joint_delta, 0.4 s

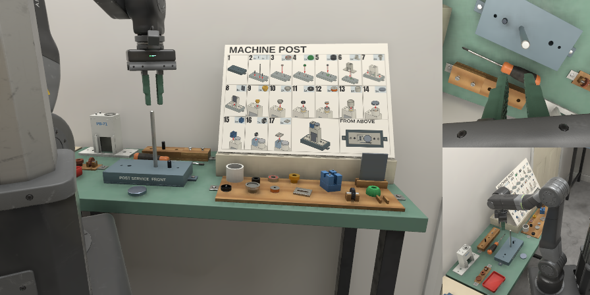R joints 36 12 100 0 68 -35, 307 -263 192, 0 0 -100, 2 100 0, 18. Torso joints 384. Camera -490 -96 303, 88 -39 -28, -40 -91 -1

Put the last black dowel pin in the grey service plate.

R473630446501423527506
